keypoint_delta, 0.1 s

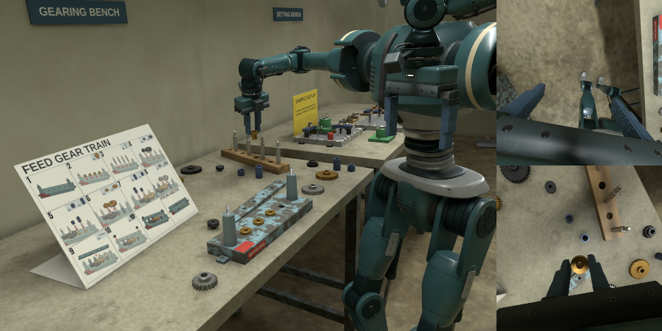R -2 302 1354, -2 98 20, 83 -10 55, 29. L 288 185 703, 0 100 0, -44 0 90, 110. Base. Camera 492, -2 30 95, 100 6 0

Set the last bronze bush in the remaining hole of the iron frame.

R516499446526497514479503484 L500500500 B500500500
